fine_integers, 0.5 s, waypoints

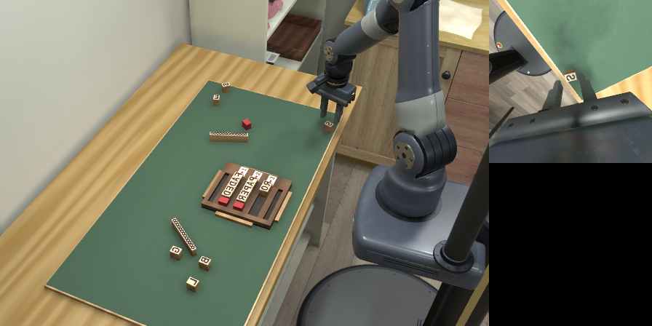R 314 -231 67, 0 1 -100, 94 -34 0, 35. Base. Camera 151 1019 1079, 23 -68 -70, -94 -33 1
31435,-23149,6660,-25717,-17994,-94,3468,0,0,0

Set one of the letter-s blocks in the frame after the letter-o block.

31781,-22675,3926,-25949,-17742,-7,3468,1,21,0
